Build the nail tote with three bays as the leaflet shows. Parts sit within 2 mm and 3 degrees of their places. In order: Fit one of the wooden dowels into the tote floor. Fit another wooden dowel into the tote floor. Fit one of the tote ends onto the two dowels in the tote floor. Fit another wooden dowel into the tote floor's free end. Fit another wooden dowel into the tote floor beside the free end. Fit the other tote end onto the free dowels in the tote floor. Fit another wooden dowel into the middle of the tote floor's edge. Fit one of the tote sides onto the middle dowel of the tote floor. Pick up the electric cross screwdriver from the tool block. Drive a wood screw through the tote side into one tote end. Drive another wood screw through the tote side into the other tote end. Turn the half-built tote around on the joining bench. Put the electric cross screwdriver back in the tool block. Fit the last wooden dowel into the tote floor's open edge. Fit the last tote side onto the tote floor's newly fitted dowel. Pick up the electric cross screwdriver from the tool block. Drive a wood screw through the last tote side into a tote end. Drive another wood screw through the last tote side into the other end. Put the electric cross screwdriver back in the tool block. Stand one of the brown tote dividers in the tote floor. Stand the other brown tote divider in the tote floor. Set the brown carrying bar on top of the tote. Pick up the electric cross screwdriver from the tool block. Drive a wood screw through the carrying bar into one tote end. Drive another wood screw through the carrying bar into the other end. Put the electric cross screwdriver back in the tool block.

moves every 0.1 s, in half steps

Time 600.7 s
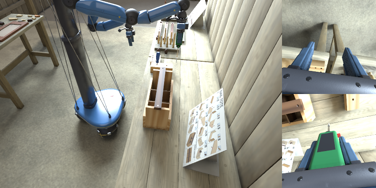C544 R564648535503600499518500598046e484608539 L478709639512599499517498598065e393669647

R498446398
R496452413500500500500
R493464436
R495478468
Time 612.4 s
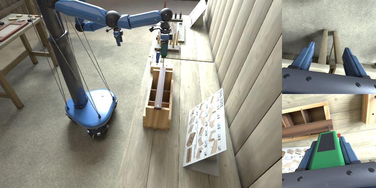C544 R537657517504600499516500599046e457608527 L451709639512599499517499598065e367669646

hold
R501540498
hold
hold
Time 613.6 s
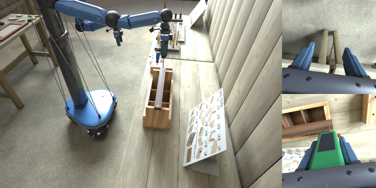C544 R537657517504600499516500599046e457608527 L450709639512599499517499598065e367669646

hold
hold
hold
hold
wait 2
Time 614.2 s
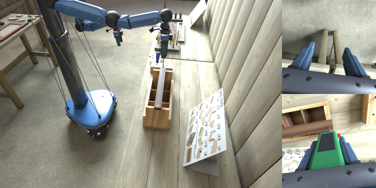C544 R537658517504600499515500599046e457608527 L450709639512599499517499598065e367669646

R501518498
R501496498
R503476499
R500458500
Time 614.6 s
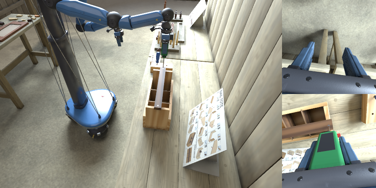C544 R538655516502600500518500598046e457608527 L452709638512599500517498598065e367669646

R497462501
hold
hold
hold
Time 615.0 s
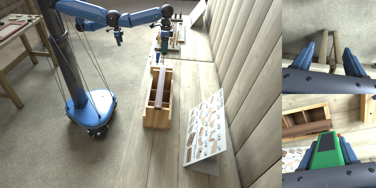C544 R537651517503600500518500598046e457606527 L451709639512599499517498598065e367669646

hold
hold
R500498500
R502498501
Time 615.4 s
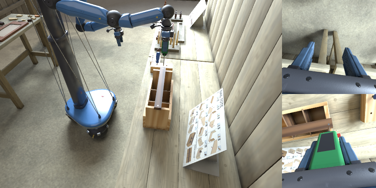C544 R538652516503600500518500598046e458606527 L452709638512599499517498598065e367669646

R502500501
R500500500
hold
hold
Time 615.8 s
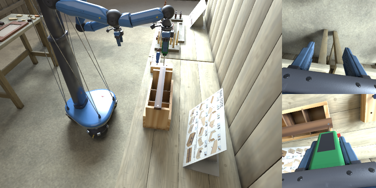C544 R538652516503600500518500598046e458605527 L451709639512599499517498598065e367669646

R500486500
R497476501
R497478501
hold
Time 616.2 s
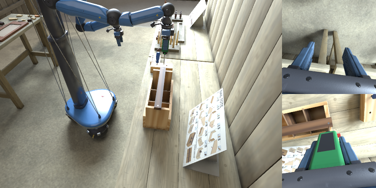C544 R538649516503600500518500598046e458604526 L451709639512599499517498598065e367669646

hold
hold
hold
hold
R497496501
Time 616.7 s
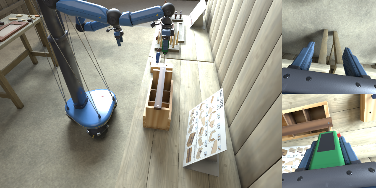C544 R538649516503600500518500598046e458604526 L451709638512599499517498598065e367669646

R496496503
hold
hold
hold
B501500500
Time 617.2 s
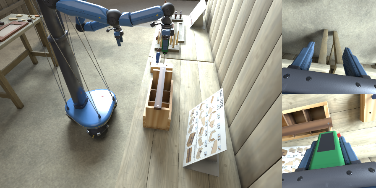C544 R538649516503600500518500598046e458604527 L451709639512599499517498598065e367669646

B506502500
B512504500
B518506501
B523507501
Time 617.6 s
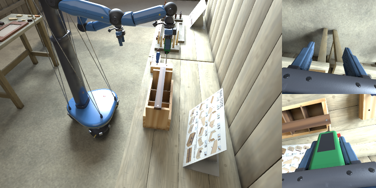C544 R543649517503600500518500598046e463605527 L457709639512599500517498598065e371669647

B528508501
B531509501
B532510502
B531510501
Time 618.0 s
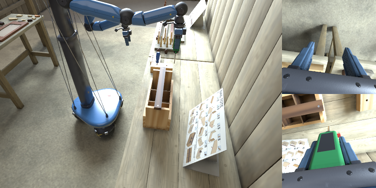C544 R559649520503600500517500599046e477604529 L472709641512599500517498599065e385669648

B530509501
B528508501
B525508501
B520506501
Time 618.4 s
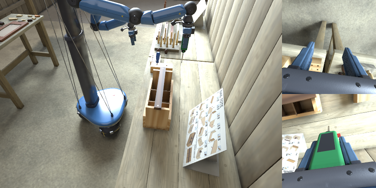C544 R572650522503600500517500599046e490604531 L484709643512599500517498599065e398669650

B515505501
B509503501
hold
R493492500
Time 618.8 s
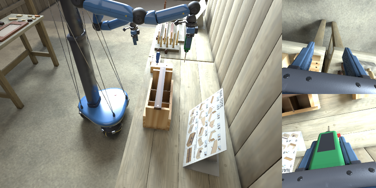C544 R575650523503600500517500599046e495604532 L487709644512599500516499599065e402669651

hold
hold
hold
hold
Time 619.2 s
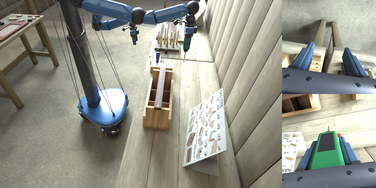C544 R574649523503600500517500599046e494605532 L487709644512599500516498599065e402669651

hold
hold
hold
hold
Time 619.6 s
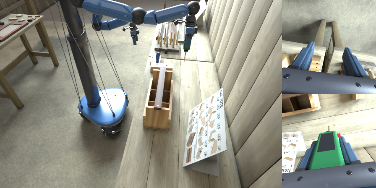C544 R575649523503600500517500599046e495604532 L487709644512599500516498599065e402669651

R494516527
R492538553501500498500
R487554578
R483558589503500499500
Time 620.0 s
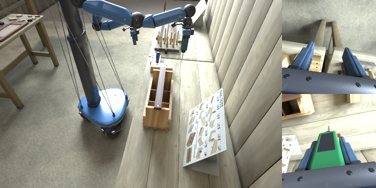C544 R573658535504600500517499599046e492613537 L487709644512599500516498599065e402669651

R473562595
R467560594503500499500
R463558592502500497500
R461554591
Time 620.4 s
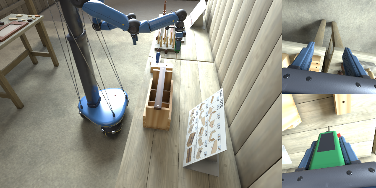C544 R566672556505600502517497599046e485627547 L487709644512599500516498599065e402669651

R456552592
R454548591
R456542581497500501500
R461538563496500502500
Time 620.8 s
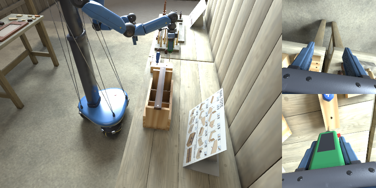C544 R556683575505600500517499599046e477638557 L487709644512599500516498599065e402669651

R475542536498500503500
R490544510
R500528500501500503500
hold
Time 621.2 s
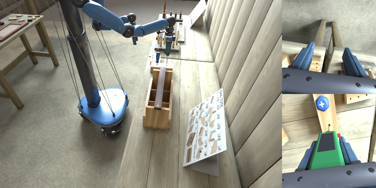C544 R554691577503600500517500599046e475640559 L487709644512599500516498599065e402669651

R500496500
hold
hold
R499504502498498499500
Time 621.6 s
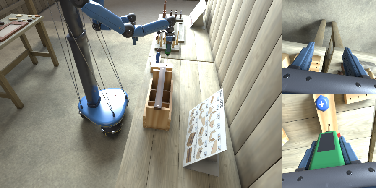C544 R554691578503600500517500599046e475639559 L487709644512599500516498599065e402669651

R501514503
R501518503
R500518500
R500516500
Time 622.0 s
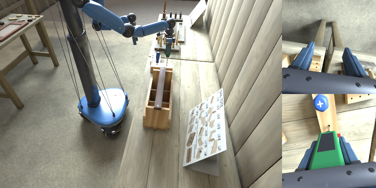C544 R554695578503600499516500599046e475639559 L487709644512599500516498599065e402669651

R498516499
R499508502
hold
hold
hold
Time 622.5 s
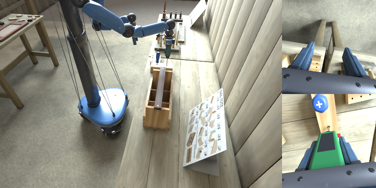C544 R554697578503600499516500599046e475640559 L487709644512599500516498599065e402669651

R498516499
R498534499
R498542499
R500538500
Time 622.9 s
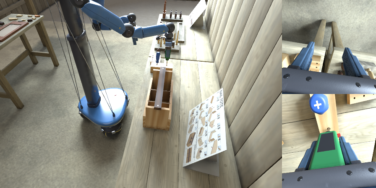C544 R554704578503600499516500599046e475640559 L487709644512599500516498599065e402669651

R500534500
R500526500
R498512499
hold
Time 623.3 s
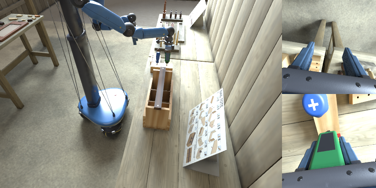C544 R554710578503600499516500599046e476638559 L487709644512599500516498599065e402669651

hold
R500500500500500500534
hold
hold
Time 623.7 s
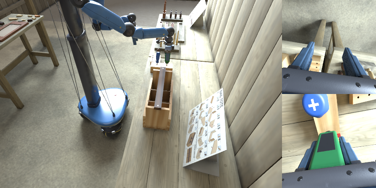C544 R554710578503600499516500599046e476638559 L487709644512599500516498599065e402669651

hold
R497498501
hold
hold
